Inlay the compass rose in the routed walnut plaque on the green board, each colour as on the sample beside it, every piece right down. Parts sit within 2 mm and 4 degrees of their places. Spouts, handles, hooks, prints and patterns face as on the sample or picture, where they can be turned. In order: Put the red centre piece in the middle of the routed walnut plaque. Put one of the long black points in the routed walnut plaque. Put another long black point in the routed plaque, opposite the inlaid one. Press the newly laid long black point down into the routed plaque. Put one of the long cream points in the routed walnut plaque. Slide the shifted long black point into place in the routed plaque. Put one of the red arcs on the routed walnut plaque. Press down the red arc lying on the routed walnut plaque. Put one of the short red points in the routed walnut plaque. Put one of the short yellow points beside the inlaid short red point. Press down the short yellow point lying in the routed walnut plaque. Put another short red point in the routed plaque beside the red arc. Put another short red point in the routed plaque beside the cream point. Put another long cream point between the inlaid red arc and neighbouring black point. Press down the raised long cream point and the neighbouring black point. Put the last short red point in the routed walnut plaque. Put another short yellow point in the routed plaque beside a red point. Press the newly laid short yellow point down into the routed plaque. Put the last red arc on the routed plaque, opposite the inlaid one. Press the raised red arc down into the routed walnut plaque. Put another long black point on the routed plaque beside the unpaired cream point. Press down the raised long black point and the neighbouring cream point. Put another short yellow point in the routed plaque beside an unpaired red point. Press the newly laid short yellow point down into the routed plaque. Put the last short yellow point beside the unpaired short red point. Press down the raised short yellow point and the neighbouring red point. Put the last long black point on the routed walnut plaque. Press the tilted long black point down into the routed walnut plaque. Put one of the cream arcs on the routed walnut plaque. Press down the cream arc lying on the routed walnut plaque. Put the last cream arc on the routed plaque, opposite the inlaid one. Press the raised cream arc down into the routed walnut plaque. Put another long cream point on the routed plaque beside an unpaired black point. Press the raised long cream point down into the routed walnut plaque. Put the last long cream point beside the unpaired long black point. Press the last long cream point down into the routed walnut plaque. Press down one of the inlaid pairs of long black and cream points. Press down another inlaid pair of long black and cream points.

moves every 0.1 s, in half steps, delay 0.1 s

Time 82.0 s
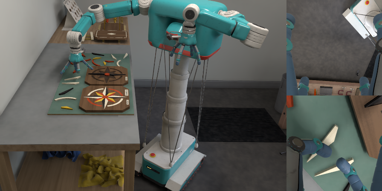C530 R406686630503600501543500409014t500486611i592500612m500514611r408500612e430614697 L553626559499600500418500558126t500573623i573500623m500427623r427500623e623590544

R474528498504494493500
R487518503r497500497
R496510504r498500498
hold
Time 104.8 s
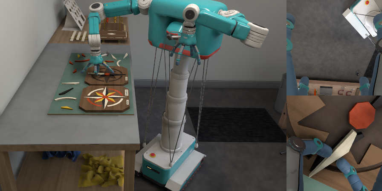C530 R437691640505600500497500400011t500488611i596500608m500512611r405500610e431614709 L554626559500600500418500558126t500573623i573500623m500427623r427500623e623590544

Rt500501500m500499500
Rt500502498i498500502m500496497r499500499
Ri497500503r501500501
Rt500504497i496500504m500494496r502500502
Ri495500504m500495497r503500502
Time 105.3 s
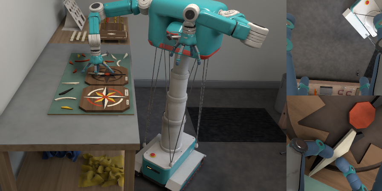C530 R437691640505600500497500400009t500489612i595500610m500511612r407500611e431614709 L553626559500600500418500558126t500573623i573500623m500427623r427500623e623590544

Rt500504498i495500504
Ri497500502r502500501
Ri497500502r504500503
R502494501502502501500i497500502r505500504
R503484504502506501500i496500502
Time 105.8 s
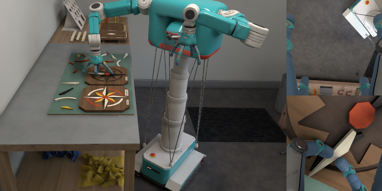C530 R437691640505600500497500400008t500489612i589500614m500511612r410500614e431614709 L554626559500600500418500558126t500573623i573500623m500427623r427500623e623590544

R504476506500512500500
R506476510498520499500i498500502r499500499
R508482511500526500500
R509490513500532500500
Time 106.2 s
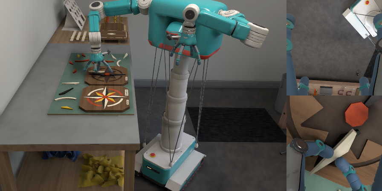C530 R437687641505600500487500401008t500489612i586500616m500511612r414500617e430612710 L554626559500600500418500558126t500573623i573500623m500427623r427500623e623590544

R511496514500536500500i501500499r501500500
R513496515500536500500i504500497r502500501
R510498516502536501500
R511498514502536501500
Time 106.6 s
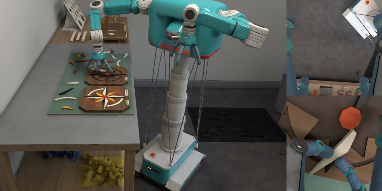C530 R439686644504600499462500407008t500489612i586500617m500511612r414500616e431611714 L553626559500600500418500558126t500573623i573500623m500427623r427500623e623590544

R511496514499536502500
R512496517499536502500
R512498517500536500500
R511498514500536500500e501494507
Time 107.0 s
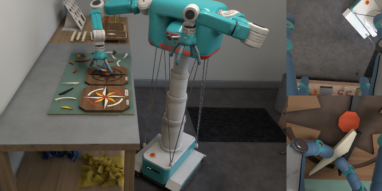C530 R441686647502600498438500421008t500489612i589500615m500511612r415500616e431611717 L554626559500600500418500558126t500573623i573500623m500427623r427500623e623590544

R511498514500536500500
R511498514502536501500
R511498514502536501500
R510496516500536500500
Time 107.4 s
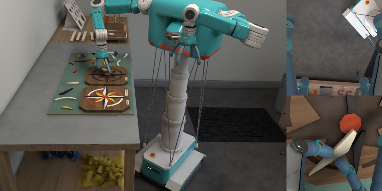C530 R444687650502600498419500442008t500489612i589500615m500511612r415500616e431610719 L554626559500600500418500558126t500573623i573500623m500427623r427500623e623590544

R512496517500536500500
R511498514500536500500
R511498514500536500500
R511498514502536501500
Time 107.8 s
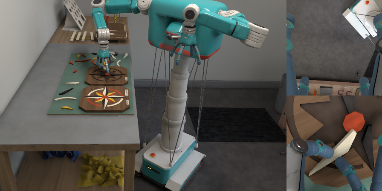C530 R446686653501600497406500466008t500489612i589500615m500511612r415500616e432610722 L554626559500600500418500558126t500573623i573500623m500427623r427500623e623590544

R511498514502534501500
R509498513500530500500
R508500511500526500500
R505502507500518500500
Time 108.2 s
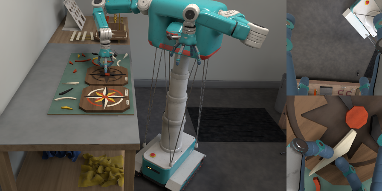C530 R448687656500600498400500491008t500489612i589500615m500511612r415500616e432610724 L554626559500600500418500558126t500573623i573500623m500427623r427500623e623590544

R504506506500512500500
R503512504
R503512504500502500500
R502506501
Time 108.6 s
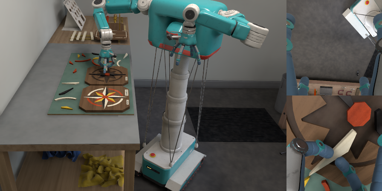C530 R449689658500600498400500502008t500489612i589500615m500511612r415500616e433611725 L554626559500600500418500558126t500573623i573500623m500427623r427500623e623590544

hold
hold
hold
R501498503496500500500
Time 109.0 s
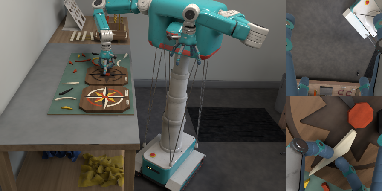C530 R449690658500600498400500502008t500489612i589500615m500511612r415500616e433612725 L554626559500600500418500558126t500573623i573500623m500427623r427500623e623590544

R501500503491500500500
R501504503492500498500
R501506503
R501506503
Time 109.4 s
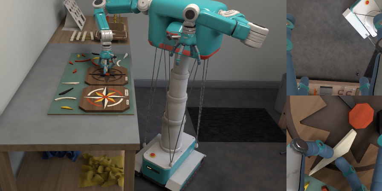C530 R449691658500600493400501502008t500489612i589500615m500511612r415500616e433611727 L554626559500600500418500558126t500573623i573500623m500427623r427500623e623590544

R502504501
R502502501
R502502501
R500500500
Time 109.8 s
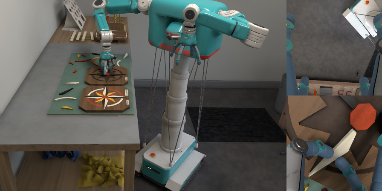C530 R449692658500600493400501502008t500489612i589500615m500511612r415500616e434612727 L554626559500600500418500558126t500573623i573500623m500427623r427500623e623590544

R501498498
R501498498
hold
R500502500497500501500
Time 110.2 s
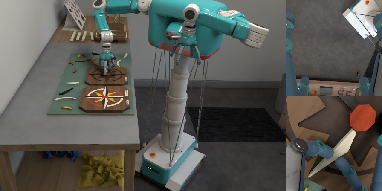C530 R449692657500600494400501502008t500489612i589500615m500511612r415500616e434612727 L554626559500600500418500558126t500573623i573500623m500427623r427500623e623590544

R502508501
hold
hold
hold
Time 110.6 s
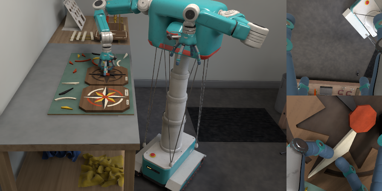C530 R449693657500600492400500502008t500490612i589500615m500511612r415500616e434613727 L554626559499600500418500558126t500573623i573500623m500427623r427500623e623590544

Rt500502499i501500500m500497499
Rt500501500m500499500
Rt500498500m500502500
hold
Ri499500501
Ri498500502
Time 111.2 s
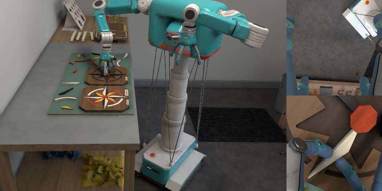C530 R449693657500600492400500502011t500488612i589500614m500512611r415500616e434613727 L554626559500600500418500558126t500573623i573500623m500427623r427500623e623590544

R500492500500498500500t500498500i498500501m500503501
R498482499500492500500i501500500
R496478496500486500500i504500497m500501500r496500498
R495484493500480500500i507500495r493500495
